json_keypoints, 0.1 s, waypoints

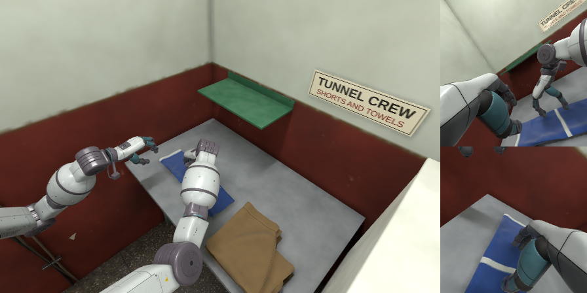R 855 155 74, -1 0 -100, 23 97 -1, 80, tips 21 8 153, 30 108 155, 6 108 154. L 693 244 240, 54 5 -84, -84 -8 -54, 38, tips 21 -29 154, 30 -87 155, 6 -87 154. Base. Camera 364 -480 952, 55 50 -67, 68 -74 0
{"right": {"points": [856.0, 155.2, 194.1, 843.1, 106.1, 74.4, 866.6, 203.5, 73.8], "thumb": [21.4, 7.5, 153.4], "index": [29.8, 108.1, 154.5], "middle": [5.7, 108.2, 154.3]}, "left": {"points": [628.5, 238.0, 341.2, 668.6, 242.1, 224.6, 716.9, 246.6, 255.6], "thumb": [21.3, -28.9, 153.7], "index": [29.8, -86.7, 154.7], "middle": [5.9, -87.2, 154.1]}, "base": [0.0, 0.0, 0.000]}

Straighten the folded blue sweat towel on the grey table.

{"right": {"points": [853.5, 157.9, 176.9, 847.9, 107.6, 57.0, 859.4, 207.7, 56.8], "thumb": [21.4, 7.2, 153.3], "index": [29.8, 108.3, 154.5], "middle": [5.7, 108.9, 154.3]}, "left": {"points": [629.2, 238.1, 341.5, 668.9, 242.1, 224.7, 717.4, 246.6, 255.6], "thumb": [22.0, -28.1, 153.0], "index": [29.7, -86.4, 155.1], "middle": [5.9, -87.2, 154.0]}, "base": [0.3, 0.0, 0.000]}
